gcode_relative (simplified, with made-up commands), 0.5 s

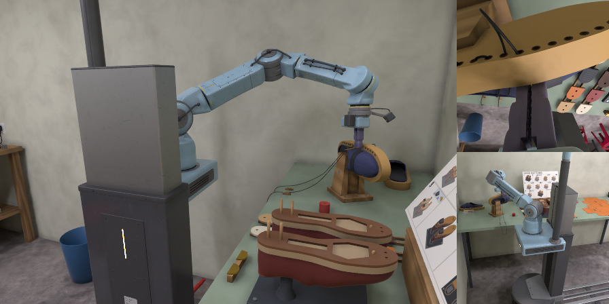R 206 -587 1004, -11 -4 -99, -86 -49 12, 2. Base. Camera -826 -557 1222, 90 36 -24, 37 -93 -2

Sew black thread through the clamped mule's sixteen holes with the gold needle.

G91 G1 X-8.5 Y14.9 Z1.6 A5.5 B3.2 C0.1 S0.0
